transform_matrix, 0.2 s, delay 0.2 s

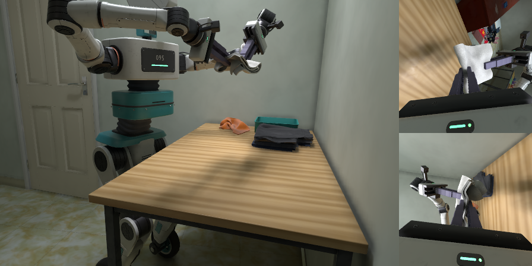R 499 -22 1168, 7 93 -35, -2 -35 -94, 12. L 509 65 1156, -5 -68 -73, -5 -73 69, 12. Base. Camera 997 -857 1120, -58 79 -22, 80 59 2
right matrix: 0.997 -0.025 0.072 0.499 -0.076 -0.347 0.935 -0.022 0.002 -0.938 -0.348 1.168; gripper: 0.012
left matrix: 0.997 -0.052 -0.051 0.509 -0.073 -0.726 -0.684 0.065 -0.001 0.686 -0.727 1.156; gripper: 0.012
base: 0.000 0.000 0.000

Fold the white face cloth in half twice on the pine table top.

right matrix: 0.997 -0.029 0.070 0.499 -0.076 -0.419 0.905 -0.025 0.004 -0.907 -0.420 1.170; gripper: 0.006
left matrix: 0.997 -0.051 -0.054 0.509 -0.074 -0.706 -0.705 0.059 -0.002 0.707 -0.707 1.149; gripper: 0.007
